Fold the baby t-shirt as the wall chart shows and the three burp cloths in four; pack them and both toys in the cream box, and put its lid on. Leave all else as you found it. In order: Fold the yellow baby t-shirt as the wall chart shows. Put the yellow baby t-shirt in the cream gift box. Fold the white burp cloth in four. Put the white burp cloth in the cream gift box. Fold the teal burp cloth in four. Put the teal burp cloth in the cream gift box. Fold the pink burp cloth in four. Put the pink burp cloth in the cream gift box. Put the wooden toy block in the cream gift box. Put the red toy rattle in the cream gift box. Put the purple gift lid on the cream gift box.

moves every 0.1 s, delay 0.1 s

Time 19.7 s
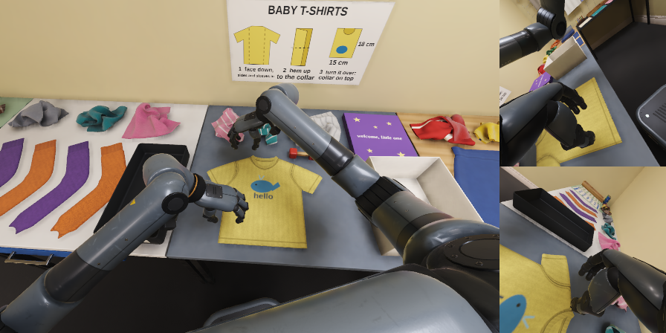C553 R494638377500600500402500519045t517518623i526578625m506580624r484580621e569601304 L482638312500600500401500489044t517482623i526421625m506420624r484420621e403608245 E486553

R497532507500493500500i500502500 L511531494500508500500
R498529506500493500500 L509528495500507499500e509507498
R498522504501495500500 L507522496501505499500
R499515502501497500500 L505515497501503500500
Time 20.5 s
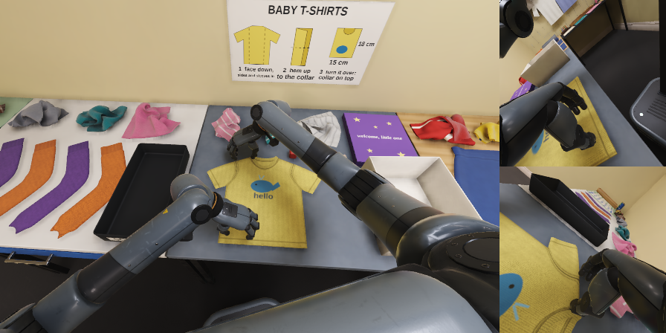C553 R492656381500600500400500505048t517514623i526579624m506579624r484580621e560600307 L489656309500600500400500505048t517485624i526421625m506421625r484420621e408612245 E486553

hold
R500501499 L500501500
R500502499 L500502500
R500504498 L499504500
R501505497 L499505500
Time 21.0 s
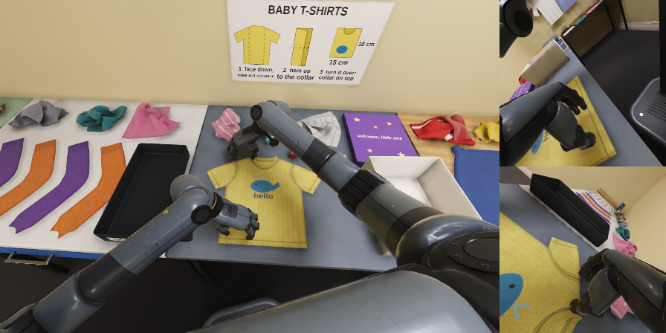C553 R492656381500600500400500504048t517514623i526579624m506579624r484580621e560600307 L489656309500600500400500505048t517485624i526421625m506421625r484420621e408612245 E486553

R501506496500500501500 L499506500499500500500
R500506495 L499507500
R500506495 L499507500
R500506496 L499506500
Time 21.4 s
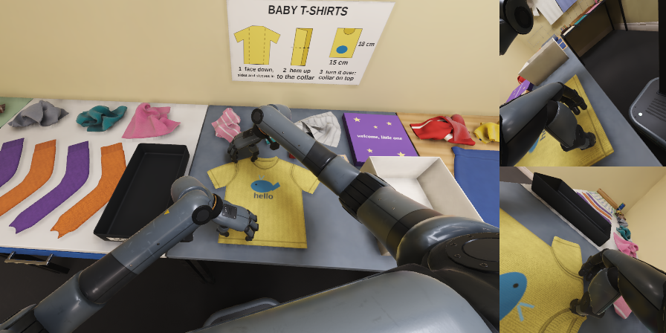C553 R492659379500600500400500504048t517514623i526579624m506579624r484580621e561601305 L488659309500600500400500505048t517485624i526421625m506421625r484420621e408612245 E486553

R500505498 L499504500
R500503498 L500503500
L500501500
hold
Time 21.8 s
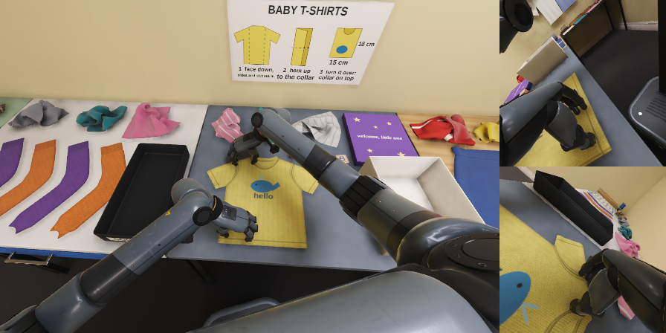C553 R492661378500600500400500504048t517514623i526579624m506579624r484580621e561602304 L488661309500600500400500505048t517485624i526421625m506421625r484420621e408612245 E486553

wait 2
R500501500 L500501500
R500502500 L500502500
R500503500 L500503500
R500503500 L500503500
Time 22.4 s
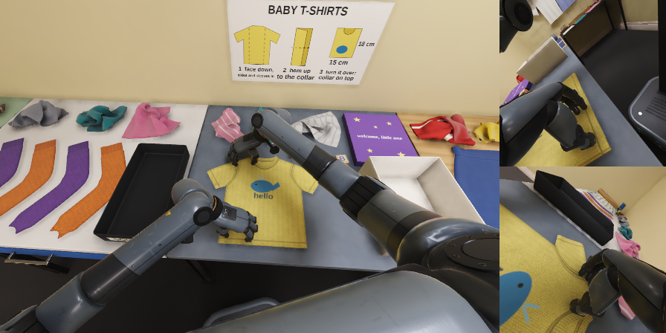C553 R493661378500600500400500504048t517514623i526579624m506579624r484580621e561602304 L488661309500600500400500505048t517485624i526421625m506421625r484420621e408612245 E486553

R500503500 L500503499
R500503500 L500503499
R500504500 L500504500
hold
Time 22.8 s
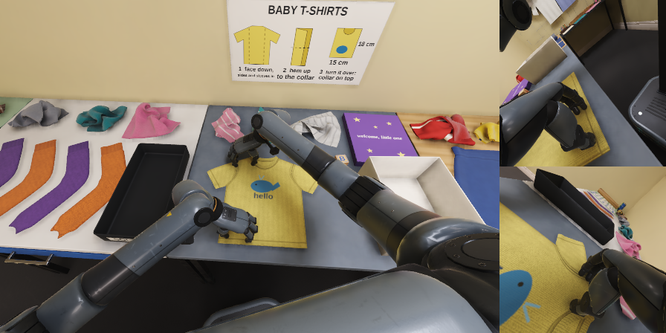C553 R492662378499600500400499504048t517514623i526579624m506579624r484580621e561602305 L488662309500600500400500505048t517486624i526422625m506421624r484420621e408612245 E486553

Li500499500m500499500
R500504500
Ri500501501
Rm500501501
R501505500t500505500i500498500m500499500r500495500 Lt500496500i500502500m500501500r500505500
R501505500t501516498i499493499m500496499r501493500 Lt501486498i499508499m500503499r501507500
R501504500t502524496i499488498m500493499 L499503500t502476496i499513498m500506499
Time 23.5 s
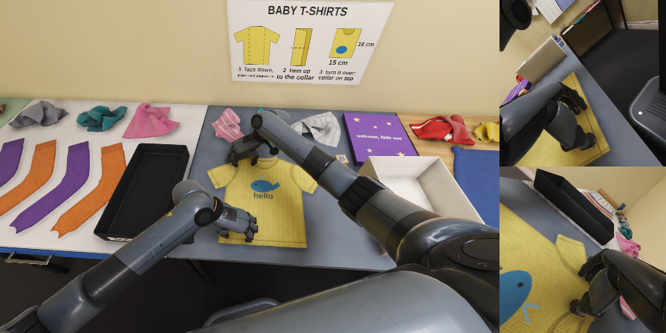C553 R492663379499600500400499504047t517514623i526578625m506578625r485578621e560602305 L488662309500600500400500505047t517486624i526422625m506422624r485421621e409612245 E486553

Rt502521496i499488498m500493499r500496500 Lt502477495i499513498m500507499r500504500
R501504500t501514497i499490498m500493499r500495500 Lt501483496i499511498m500508499r500505500
Rt500503500i500495500r501494500 Lt500496499i500505499m500506500r501507500
Rt499497502i500499501m500497501r501494500 L500503500t499504502i500502501r501507500
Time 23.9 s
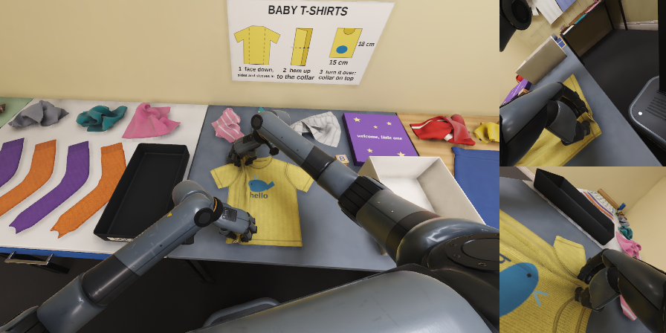C553 R492663378499600500400499504013t519538620i525565623m506570623r485571621e560602305 L488663309500600500400500505012t518461619i525436623m506430623r485429621e409612245 E486553

R502504500t499494502r500495500 Lt499507503i500499501m500502501r500506500
Rt499494502r500496500 Lt500507502
Rt499495502i500501501m500499501r500496500 Lt500505502i500498501r500503500
Rt500496502i500502501r500499500 Lt500504501i500497501r500501500
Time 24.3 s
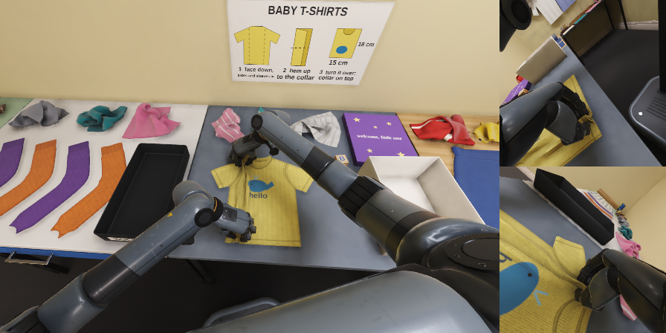C553 R492663379499600500400499504014t518534621i525564623m506567624r486564621e560602305 L488663309500600500400500505013t517466621i525438623m506434623r486437621e409612245 E486553

Rt500493501i500504501m500502500r500504500 L499504501t500506501i501494501m500497501r500496500
Rt499490501i501507501m500505500r499508500 L499504501t500510501i501491501m500495501r499492500
Rt499489501i501508501r499508500 Lt499510502i501491502r499491500
R501505500t499490501i501508501m500504501 L499503500t499510502i501492502m500495502
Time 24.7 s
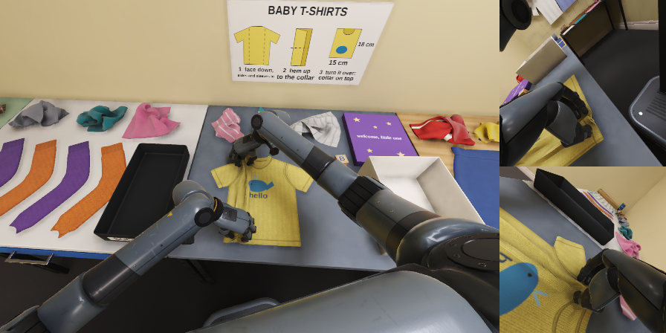C553 R492663379499600500400499504023t517528623i525566624m506569624r486568621e560602305 L488663310500600500400500505023t517472622i525433623m506432624r486432621e409612245 E486553

R501504500t500491501i501507501m500503501 Lt500508501i501493501m500495501
Rr500501500 Lt500507501m500496501
Rt500494501i500505501m500502500 Lt500506501i500495501
Rt500503500i500499500m500499500r500496500 Lt500497500i500501500m500501500r500505500
